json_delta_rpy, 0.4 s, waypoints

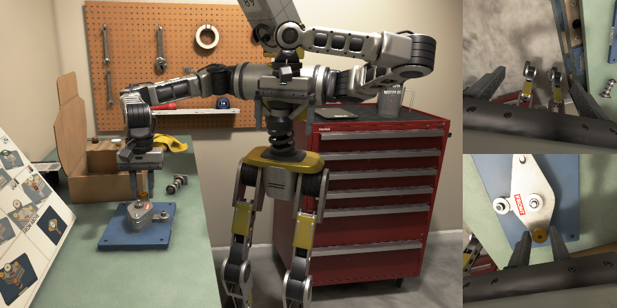R 499 -241 73, 0 0 -100, 46 -89 0, 30. L 402 103 267, 0 0 -100, 0 -100 0, 110. Base. Camera 1230 305 472, -88 -36 -31, -38 93 1

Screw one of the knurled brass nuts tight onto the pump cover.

{"right": {"position": {"x": 0.0, "y": -0.1, "z": -0.1}, "rotation": {"roll": 0.0, "pitch": 0.0, "yaw": -0.2}, "grip": 0.18}, "left": {"position": {"x": -0.7, "y": 0.0, "z": -0.2}}}
